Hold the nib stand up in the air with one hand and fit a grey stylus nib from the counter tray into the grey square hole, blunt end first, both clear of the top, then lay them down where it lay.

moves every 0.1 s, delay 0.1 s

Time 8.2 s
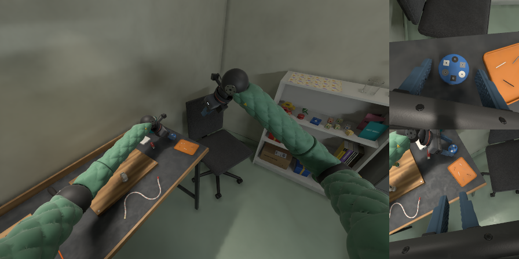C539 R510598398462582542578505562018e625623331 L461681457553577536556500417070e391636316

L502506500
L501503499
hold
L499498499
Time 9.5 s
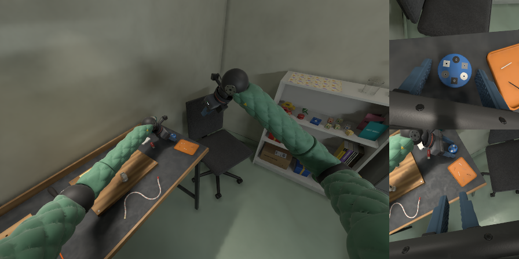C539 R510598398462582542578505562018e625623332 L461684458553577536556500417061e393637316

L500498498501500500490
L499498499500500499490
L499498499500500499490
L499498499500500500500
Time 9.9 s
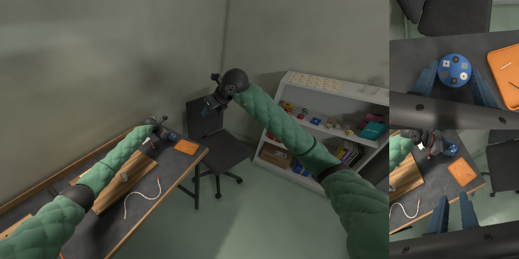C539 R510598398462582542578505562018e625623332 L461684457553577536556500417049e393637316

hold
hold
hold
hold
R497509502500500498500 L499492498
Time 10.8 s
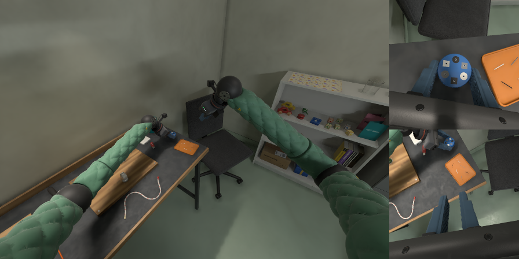C539 R508608401465585540578502563018e624625331 L461678457553577536556500417049e391636316

R490547513497499493500 L496462490500499500500
R490550514497499493500 L497463481500498500500e489499495
R489549514497499493500 L497469471500497500500
R490548513497499493500 L499475465500497499500
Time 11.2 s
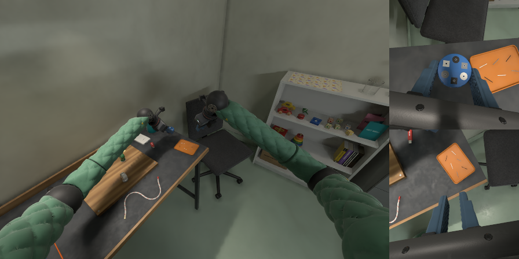C539 R504629407473589535577499564018e619630330 L460665451552577537558500418049e385634314

R489549514496499493500 L498477462500496499500
R489548515496499493500 L500483463500497500500
R489548516495499493500 L500486464500497500500
R488548516493499493500e468508510 L500488467500497500500
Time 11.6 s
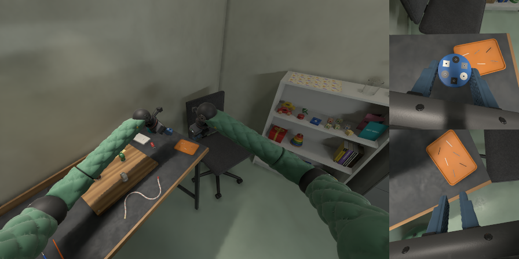C539 R500650414481594529576495565018e613633332 L460656437550577540562501422049e375637306

R488546517491499492500e463507512 L499489471500497499500
R487542517489499492500 L500490475500498499500
R487537517488499493500 L500493479500498500500
R488531514489499494500 L500493484500498500500
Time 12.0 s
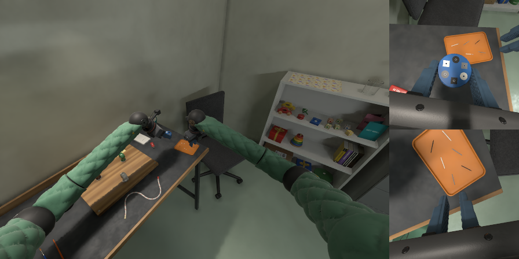C539 R495669422492599515574496567018e601636336 L460653426548577542565501424049e369640298

R490526512491499494500 L501495488
R493520509493499495500 L500496492
R495513507494500497500
R498507503
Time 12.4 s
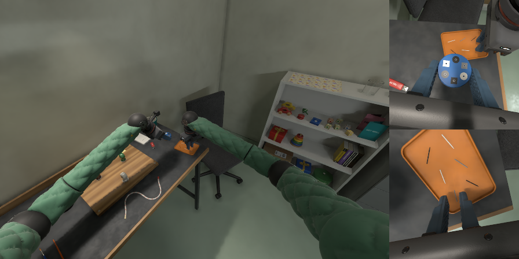C539 R492680427499600502573500568018e588635342 L460652422548577543566500425049e367640295

hold
hold
hold
hold
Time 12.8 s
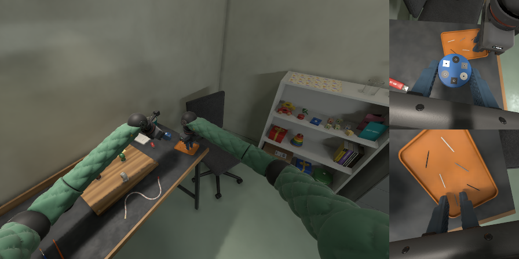C539 R491681427499600500573500568018e586634342 L460652421548577543566500425049e366640295

hold
R502499500 L502498500
hold
hold
R501498499
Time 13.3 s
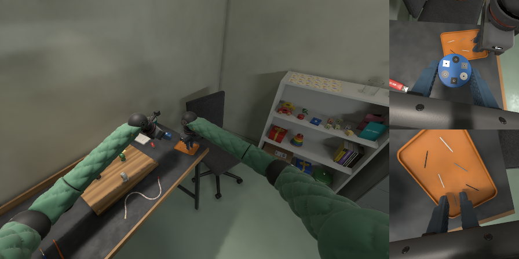C539 R491681428499600500573500568018e586634342 L460652422548577543566500425049e367640295

hold
R501499499500500500493
R501501500500499499500
R501503501
R501504501501500499500
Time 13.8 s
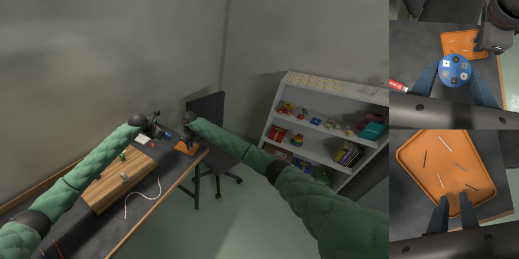C539 R492682428500600500573500568014e586634343 L460652422548577543566500425049e367640295

R501505499
R500504499
R500503499
R500502499
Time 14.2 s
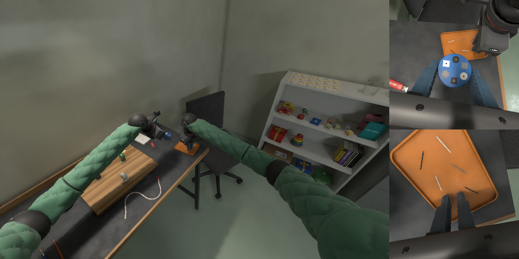C539 R492684428501600501573499568011e586635342 L460652422548577543566500425049e367640295

R501502499 L501498499
hold
R501500499
hold
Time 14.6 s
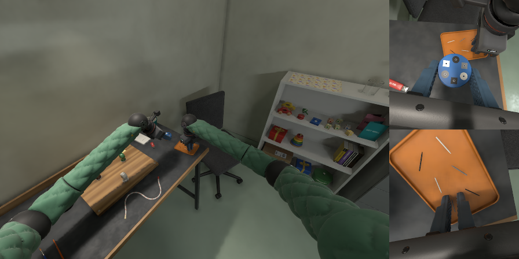C539 R492685428501600501573499568011e585635342 L460652422548577543566500425049e367640295

hold
R500499499500500500497
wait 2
R501499499500500500497
hold
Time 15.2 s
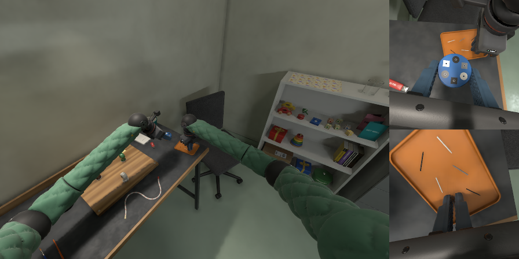C539 R492685428501600501573499568006e585635342 L460652422548577543566500425049e367640295

hold
hold
hold
R501491499
R501482498
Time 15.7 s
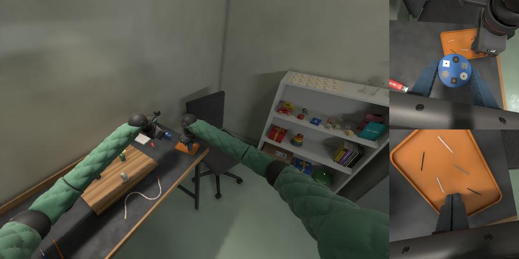C539 R492685428501600501573499569001e585635342 L460652422548577543566500425049e367640295

R501472499501499503500e499496503
R501469499502497506500e503497501
R500472499503495510500e508500498
R498477499504493514500
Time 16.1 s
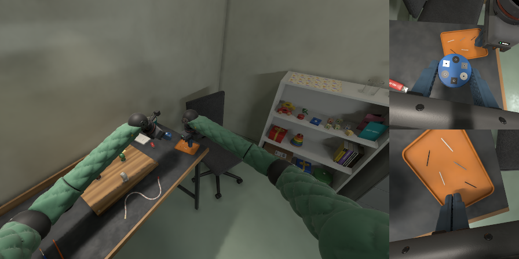C539 R492676428497600502572501570001e588634342 L460652422548577543566500425049e367640295

R498482500505492516500
R498482501505491517500
R497482500505491517500
R498482499505492517500
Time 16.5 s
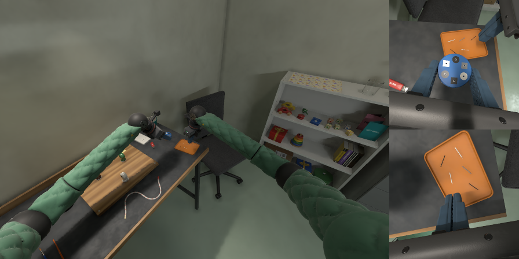C539 R491668428475597507562510578001e596635339 L460652422548577543566500425049e367640295

R498483499505492517500
R498482499505492517500
R498482499505492517500
R498481499506491517500
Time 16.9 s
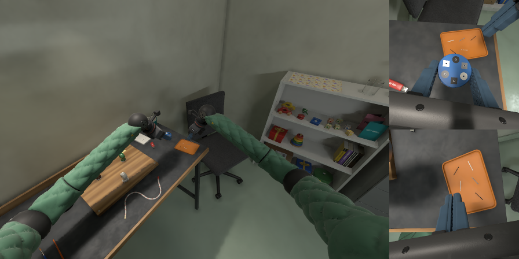C539 R490661428452587509549518585001e602639333 L460652422548577543566500425049e367640295

R498481499506491517500
R498481499505492517500
R498481498505492516500e493513491
R498481498505492516500
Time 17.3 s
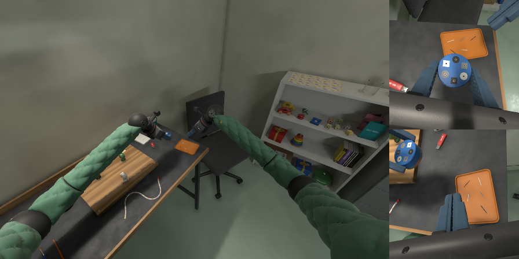C539 R489654428432573508533521592001e605642328 L460652422548577543566500425049e366640296

R499481498505492517500
R499480498505492517500
R499480498506491517500
R499480498506492517500
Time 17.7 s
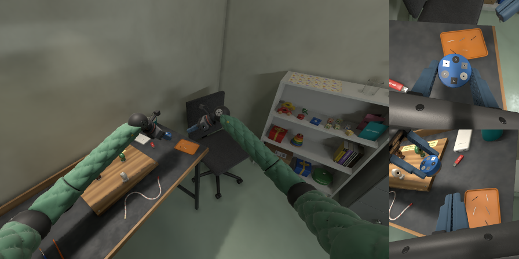C539 R489647428416554504518520596001e604648324 L460652422548577543566500425049e366640296

R498481497505492517500
R495483496505491517500
R490487495505491516500
R486492494505492516500
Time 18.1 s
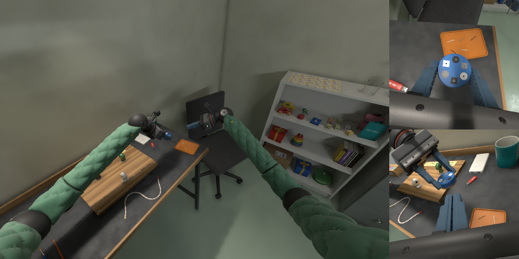C539 R488639428406533497502514599001e599652321 L460652422548577543566500425049e366640296

R482496494505493515500
R480498494505493514500
R482498494504494513500
R484499494503495511500
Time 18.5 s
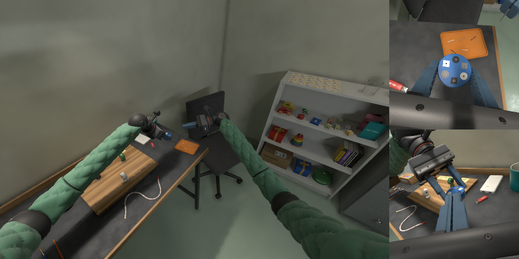C539 R481638426402513488488506599001e588657320 L460652422548577543566500425049e367640296

R485500494502496508500
R484500495502497506500
R485501495
R488502496
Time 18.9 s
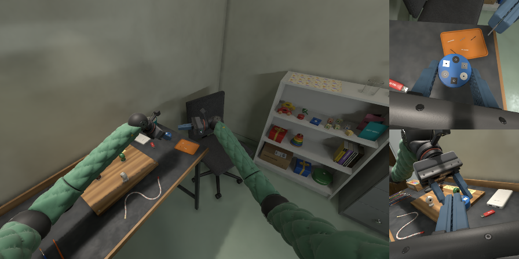C539 R475638424402500482482500598001e579660319 L460652422548577543566500425049e367640296

R494501498
hold
hold
R501498499
